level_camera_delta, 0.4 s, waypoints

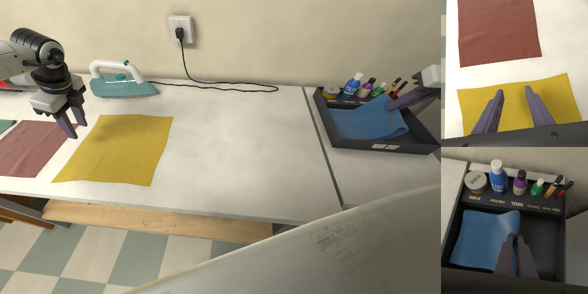R 569 354 441, 4 91 42, 99 0 -10, 8. L -465 396 382, -34 94 2, 7 0 100, 45. Base. Head -17 52. Camera 466, 0 79 61, 100 0 0

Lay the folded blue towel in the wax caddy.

R548555494500501500498 L500500500 B500500500 E499500
